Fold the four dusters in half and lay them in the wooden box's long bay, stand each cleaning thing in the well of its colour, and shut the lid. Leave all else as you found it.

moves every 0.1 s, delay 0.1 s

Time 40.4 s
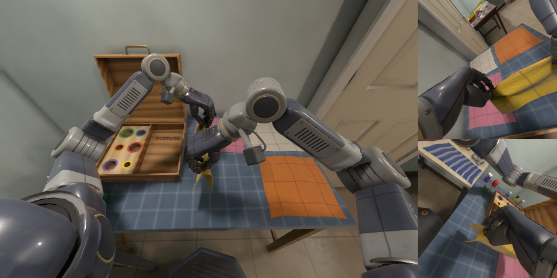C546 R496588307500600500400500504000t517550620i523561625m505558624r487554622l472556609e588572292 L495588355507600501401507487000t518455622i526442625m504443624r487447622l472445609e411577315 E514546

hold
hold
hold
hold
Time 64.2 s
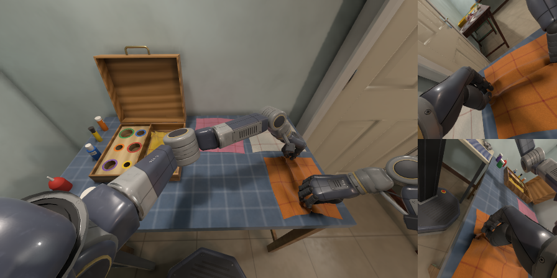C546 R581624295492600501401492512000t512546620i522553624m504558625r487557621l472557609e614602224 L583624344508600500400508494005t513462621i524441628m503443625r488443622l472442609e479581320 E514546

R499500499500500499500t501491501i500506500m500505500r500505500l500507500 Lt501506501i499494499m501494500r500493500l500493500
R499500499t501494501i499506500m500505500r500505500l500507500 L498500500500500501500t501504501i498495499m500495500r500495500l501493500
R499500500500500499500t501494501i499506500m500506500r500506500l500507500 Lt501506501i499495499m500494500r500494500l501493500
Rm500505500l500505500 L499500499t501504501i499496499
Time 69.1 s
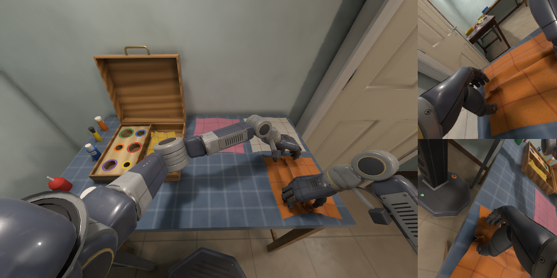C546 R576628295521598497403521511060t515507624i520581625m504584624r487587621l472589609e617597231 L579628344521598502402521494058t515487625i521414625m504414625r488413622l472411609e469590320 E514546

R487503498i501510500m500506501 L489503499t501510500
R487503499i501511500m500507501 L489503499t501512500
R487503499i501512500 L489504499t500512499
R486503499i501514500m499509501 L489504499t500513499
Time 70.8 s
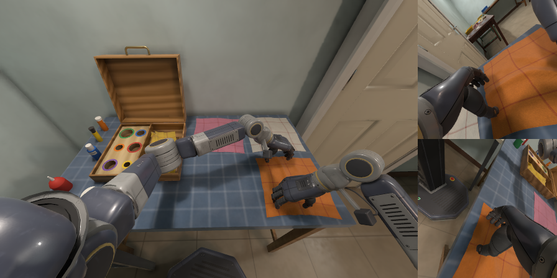C546 R568627295518598498402519511076t515506624i522602623m504592625r488588621l472589609e616599233 L572627343518598501402518494073t516501624i521413625m504413625r487412622l473411609e463591321 E514546

R501494499500499505500i500495501m500508500 L503493500500500505500t500503499
R507495499501499506500i499486502m500496500 L509494499500500506500t500494501
R514498500501500507500i499485503m499490500 L515497499499500506500t499491501
R517500500500500507500i499491501 L518499499500500505500
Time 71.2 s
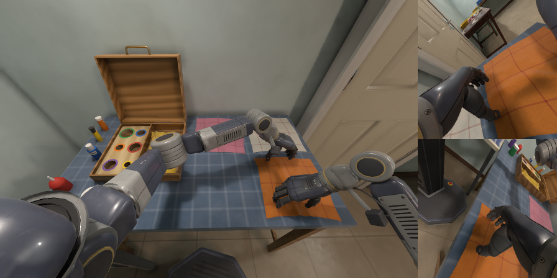C546 R572626295509600499401509510073t515505624i521592625m504594626r487589621l473587610e615601230 L576626343509600500401509494072t515499624i521412625m504412625r487411622l473412610e472586321 E514546

R517500501500500507500m500495500 L517500500500500505500
R513503501501500506500 L512503500500500504500
R507506500501500504500 L507505500500499502500
R503507499500500503500 L502507500500499501500
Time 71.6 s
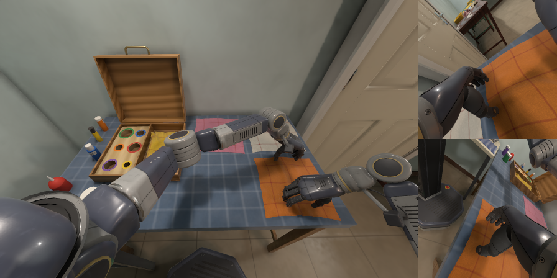C546 R577628296500600500401500510069t515505624i521589625m504589626r487589621l473587610e614603227 L582627344503600500400503493069t515496624i521412625m504412625r487411622l473412610e481582319 E514546

R501508499 L500508499
R500506499500500501500 L499507499
R499503499
hold
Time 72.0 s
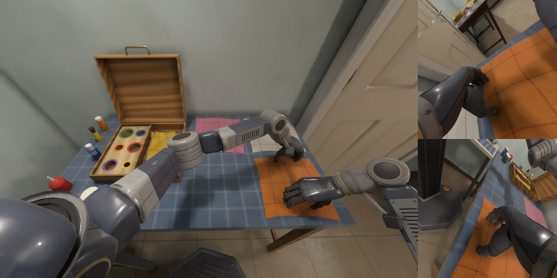C546 R578630295498600500401498510069t515505624i521589625m504589626r487589621l473587610e613604226 L582630344503600500400503493069t515496624i521412625m504412625r487411622l473412610e482583318 E514546

hold
Lt501499501
R499502500 L499503500
R499503500t501501500 L499504499
R499504500
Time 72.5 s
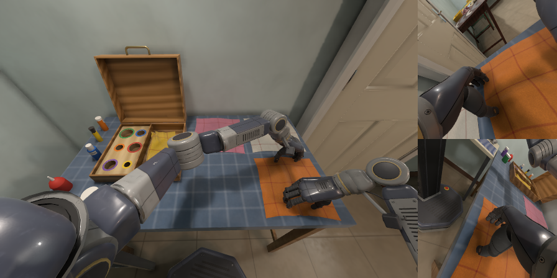C546 R578630296498600500401498510070t514504624i521589625m504589626r487589621l473587610e613604226 L582630344502600500400502493069t515496625i521412625m504412625r487411622l473412610e482583318 E514546

Rt501501501 Lt501498500
Rm500499500 L499505500500500500500
R500505500
R500505500t502502500
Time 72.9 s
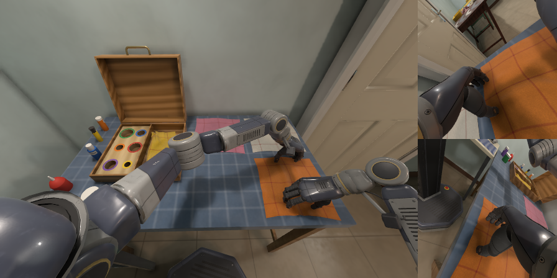C546 R578630296499600500401499510069t515504625i521589625m504589625r487589621l473587610e613604226 L583630344502600500400502493069t515496624i521412625m504412625r487411622l473412610e483582318 E514546

R500504500 L499505499
Lt501498500
Rt501505500i500494500m499495500r500494500l499498500 Lt501494500i500505500m500505500r500505500l499502500
Rt500513500i500487500m499488500r500487500l499491500 Lt501488500i500512500m500512500r500512500l499509500
Ri500487500 L498505500t500487500i500512500
Rt500501500i500488500m500488500r500488500 Lt500499500i500512500m500512500r500512500
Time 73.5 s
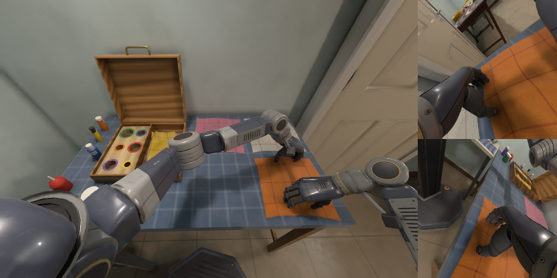C546 R578630296499600500401499510062t515505624i521580625m504585626r487580621l473580611e613604226 L583630344502600500400502493062t515495624i521420625m504416626r487419622l473419611e483583319 E514546

Ri500488500m501502500r500488500l500494499 Li500512500m500498500r500512500l500506499
R499505500i500488500r500488500l500491499 Li500512500r500513500l500509499
Rt500504501i501500500m500498500r500499500l500495499 Lt500497500i500503500m500502499r500503500l500506500
R500504499t501521499i500495498m500492499r500502500 L499506499t501480499i500505498m500509499r500499500l500503500
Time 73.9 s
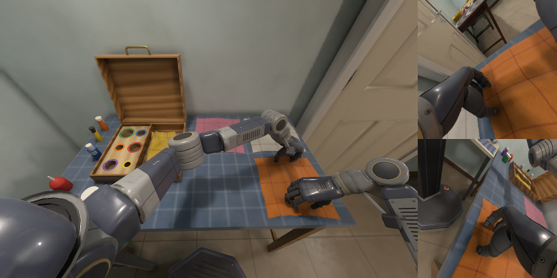C546 R578630296498600500401498510056t515504624i521568626m504583625r487566621l472571609e613604226 L583630344502600500400502493055t515495624i521433626m504419625r487434622l472428609e483583318 E514546

R500504499t502536495i500488496m500487498 Lt502465495i499512496m501513498r500498500
Rt504545490i499483494m500486497 L499505499t503454490i499517494m501513497l500501500
Rt504544488i499484495m500488497r500496500l500496500 Lt504455489i499515495m500511497r500504500l500504500
Rt504529489i499486496m500488498r500491500l500491500 Lt503470489i500513496m500512498r500509500l500509500
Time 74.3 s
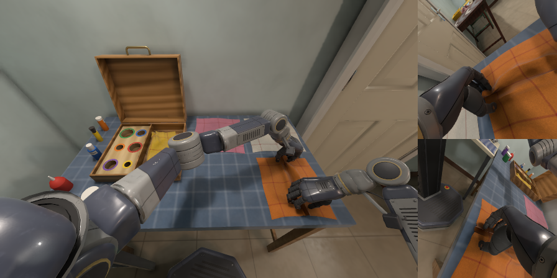C546 R578630296498600500401498510009t516537620i521554621m504569623r487569621l472572609e613605226 L582630344501600500400501493009t516464620i520446621m504433623r487432622l472430609e483583318 E514546

R499502500t502516493i499486497m500489499r500490500l500489500 Lt502484494i500513497m500511499r500510500l500510500
R499503499t503517493i500485496m500491500r500491500l501491500 L498503499t502483493i499515496m500509500r500509499l501509500
Rt504521491i500483494m500493499r500493500l501492500 L499504499t503480491i499517494m500508499r500508499l501507500
Rt503520491i499483494m500494499r500493500l500493500 L499505499t503481492i499517494m500507499r500507500l500507500
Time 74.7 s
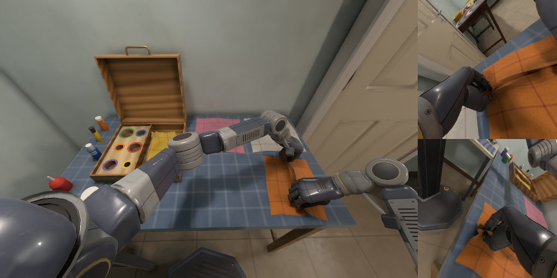C546 R578630296497600500401497510001t515539620i520553623m504558622r487559622l472561609e613605226 L583630344503600500400503493001t516461620i521447623m504443622r487442622l472440609e482583318 E514546

R500505499t502517493i498485495m500496500r500494500l500494500 L498506501t503486495i502515496m500505500r500506500l500506500
Rt501511497i498488497m500498501r500495500l500495500 Lt503491497i503512497m500503500r500505500l500505500
Rt501507498i497492498m500499501r500496500l500496500 Lt501495499i500510497m500503500r500504500l500504500
Rt502504500i500493499m501499501r500496500l500496500 L498506498t500497500i499508498m500502500r500503500l500503500
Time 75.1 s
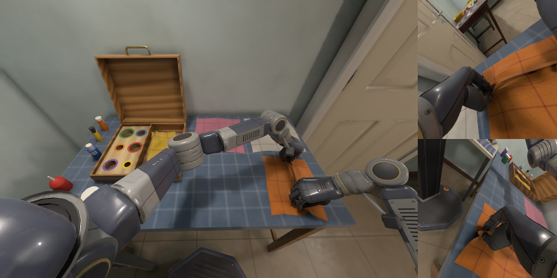C546 R578630296497600500401497510000t514538621i520551624m504554623r487552622l472553609e613605226 L583630344503600500400503493000t516462621i522448625m504446624r487450622l472448610e483583318 E514546

Rt502503500r501496500 Lt500499501i499507499m500501501
Rt502502500i499496499m500500501 Lt500500501i500506499
Rt502502500i500497499 Lt500500501
Rt502500501i500498500 Lt500500501m500501500
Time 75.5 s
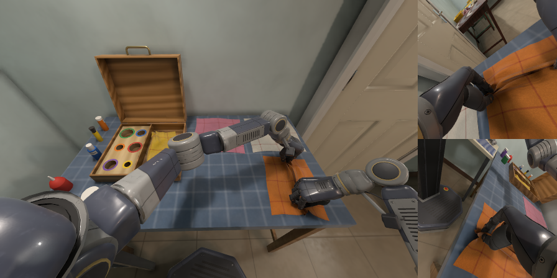C546 R578630296497600500401497510001t513535623i520548625m504554624r488547622l472549609e613605226 L583630344503600500400503493002t515466623i521451625m504447625r487453622l472451610e483583318 E514546

Rm500500501
hold
Rt502501500 Lt501498500m500502500
Rt502505499i500496498m500498500 Lt501494499i499506498m500503500
Rt503510497i499493497m500497499 Lt502489497i499509497m501504499
Rt503513496i499492497m500496499 Lt502486496i499510496m501505498
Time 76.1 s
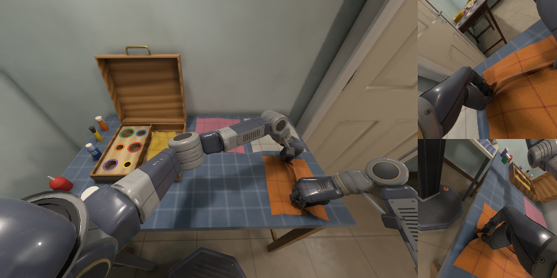C546 R578630296497600500401497510000t514535623i521547624m504553625r488547622l472549609e613605226 L583630344503600500400503493001t515466624i522452625m504448625r487453622l472451610e483583318 E514546

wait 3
R501504500 L498505500
R501501500 L498502500
R501497500 L498498500
R501492499 L497493499
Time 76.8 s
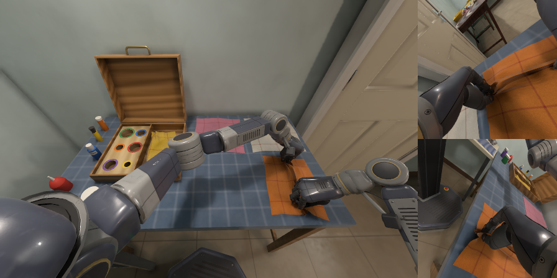C546 R577630296497600500401497510000t514535623i521548625m504553625r488547622l472549609e613604226 L583629344502600500400502493000t514465624i523452625m504449625r487453622l472451610e483583318 E514546

R499487499i499491496 L497488499t502487496m500504499
R498485499 L498484499
R499485499e507489503 L499483499
R499486499e509486502 L499485499m500504498
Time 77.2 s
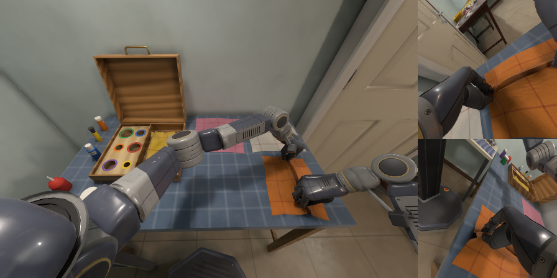C546 R577624295498600500401498510000t514536623i520549625m504551625r488547622l472549609e615601227 L582624344502600500400502493000t514465624i523453625m504450625r487453622l472451610e482580319 E514546

R499491499 L498491499t502486495
hold
L499499500t502486496
hold
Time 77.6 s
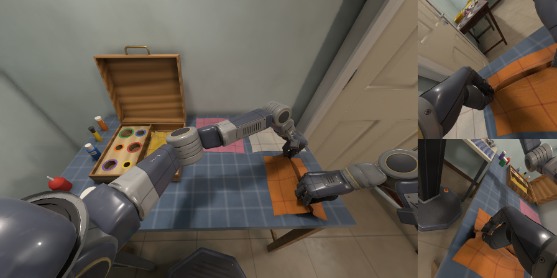C546 R577621295498600500401498510000t514536623i520549625m504551625r488547622l472549609e616599227 L582621344502600500400502493000t514465624i523453625m504451625r487453622l472451610e482579319 E514546

hold
hold
R499493500 L498493499
R499485500 L498485499
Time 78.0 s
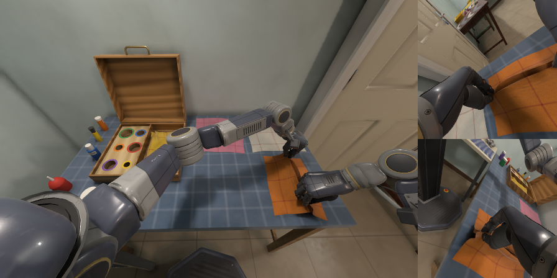C546 R577621295498600500401498510000t514536623i520549625m504551625r488547622l472549609e616599227 L582621344502600500400502493000t514464624i523453625m504451625r487453622l472451610e482579319 E514546

R498478499e511478503 L498478500500501500500
R497474499e514472503 L497474499
R496472499500499499500e510478508 L495471499
R495473500e506485511 L494473500
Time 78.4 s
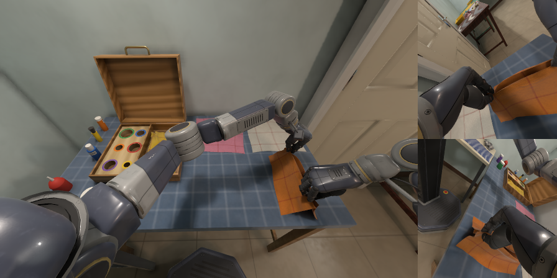C546 R577610296498600500400498510000t514536623i520549625m504551625r488547622l472549609e621589230 L581610344502600500400502494000t514464624i523453625m504451625r487453622l472451610e481574321 E514546

R494476501e505486509 L492476501
R492480501 L490479501501500501500
R487482501501499499500 L484482502
R481483503 L478483503
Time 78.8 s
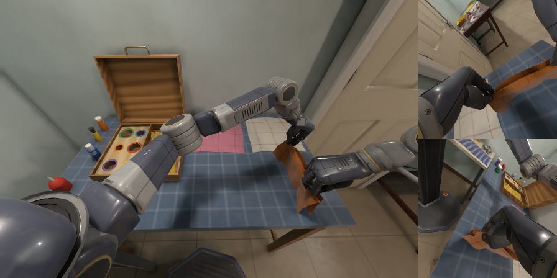C546 R574601296499600500400499509000t514536623i520549625m504551625r488547622l472549609e623585233 L578601344501600501400501494000t514464624i523453625m504451625r487453622l472451610e480570322 E514546

R475484505500499499500 L473484505e478496508
R471486505 L469486506499499501500e476495508
R470488505500499500500 L467488506
R469490505500499500500e497489524 L467490506
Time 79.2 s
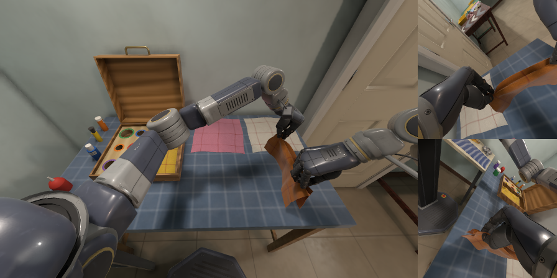C546 R564595299500600500400500508000t514536623i520549625m504551625r488547622l472549609e623580241 L566595347501600500400501493000t514464624i523453625m504451625r487453622l472451610e471569325 E514546

R470493506500499500500e496488524 L468493506
R471496506500499500500 L469495507
R472498506 L470497507500499501500
R473499505 L471499506
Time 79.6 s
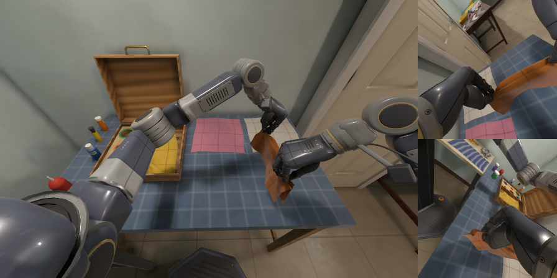C546 R551592302500600500400500506000t514536623i520549625m504551625r488547622l472549609e622576251 L553592350501600500400501493000t514464624i523453625m504451625r487453622l472451610e460570328 E514546

R474499505500499500500 L472499506
R474499506 L472499507e478502500
R474499507e488500523 L471499507
R474499506e487501522 L471499507
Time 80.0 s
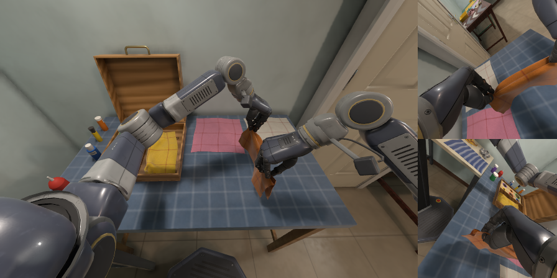C546 R539592305500600499400501505000t513536623i520549625m504551625r488547622l472549609e617574263 L539592354500600500400500492000t514464624i523453625m504451625r487453622l472451610e448572328 E514546

R473498506e488496521 L471499507
R473499506501499500500 L471499506500500500500
R473499507 L471499507
R473499507 L471499507
